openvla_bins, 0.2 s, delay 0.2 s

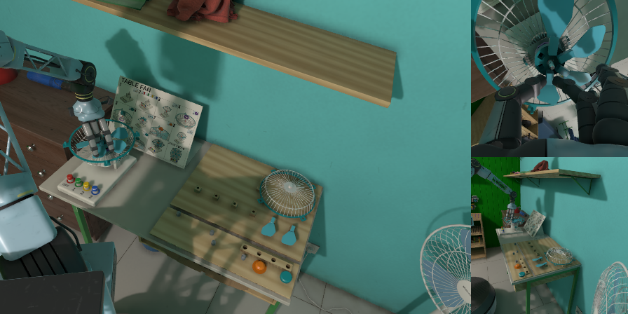R -564 -76 1315, -9 79 61, 65 51 -56, 9, tips 0 -17 176, 30 95 177, 0 15 178, -30 94 177. Camera 1151, 14 -69 -71

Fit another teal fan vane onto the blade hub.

128 128 129 128 128 128 18 128 126 129 128 128 128 128 131 129 128 128 128
